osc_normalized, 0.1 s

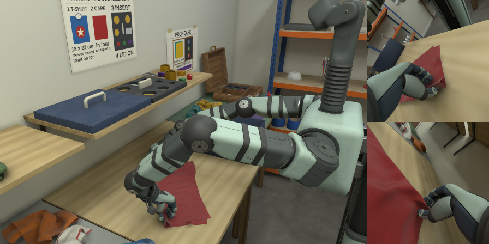R 704 7 24, 13 16 -98, 65 73 20, 20, tips 13 23 104, 17 56 105, 3 56 106, -11 56 102. L 475 278 23, 0 0 -100, 40 92 0, 18, tips 13 -24 104, 17 -54 105, 3 -55 106, -10 -55 102. Base. Camera 56 915 693, 45 -81 -39, -88 -48 0

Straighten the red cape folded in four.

[-0.003, 0.000, 0.005, 0.000, 0.000, 0.000, 0.40, -0.002, -0.019, -0.001, 0.000, 0.017, -0.002, 0.000, 0.018, 0.000, 0.000, 0.018, 0.000, 0.000, 0.000, 0.000, 0.000, 0.000, 0.000, 0.44, 0.000, 0.019, 0.000, 0.000, -0.024, 0.000, 0.000, -0.017, 0.000, 0.000, -0.018, 0.000, 0.000, 0.000, 0.000]
